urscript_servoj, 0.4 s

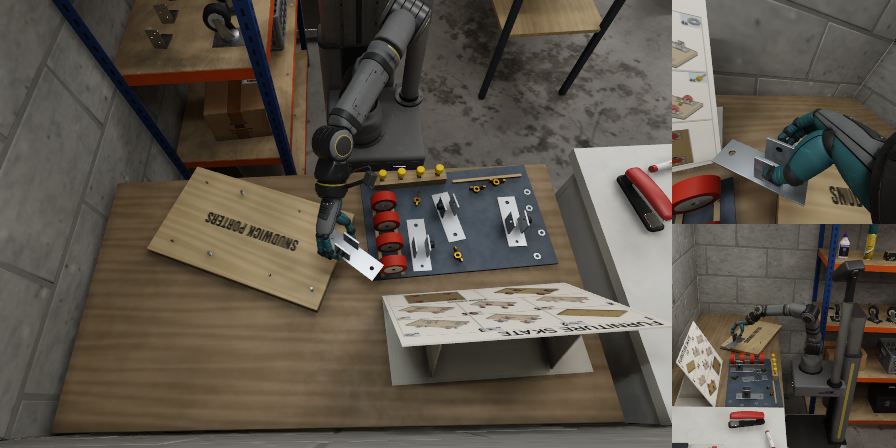R joints -78 23 -102 113 56 36 -2, 525 -53 137, 31 39 -87, 76 -65 -2, 39, tips 12 13 104, 17 65 105, 3 65 105. Torso joints 410. Base. Camera 842 -33 890, -44 -4 -90, 1 100 -5
servoj([-1.3532, 0.4057, -1.7793, 1.9711, 0.9769, 0.6308, -0.0306])
rq_move(132)
set_thumb([0.012, 0.013, 0.104])
set_index([0.017, 0.065, 0.105])
set_middle([0.003, 0.065, 0.105])
set_torso([0.410])
set_base([0.000, 0.000, 0.0000])

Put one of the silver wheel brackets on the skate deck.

servoj([-0.4557, 0.3776, -1.1458, 1.6887, 1.1607, 0.8740, -0.4597])
rq_move(179)
set_thumb([0.014, 0.031, 0.101])
set_index([0.017, 0.052, 0.103])
set_middle([0.003, 0.059, 0.104])
set_base([0.000, 0.000, 0.0001])
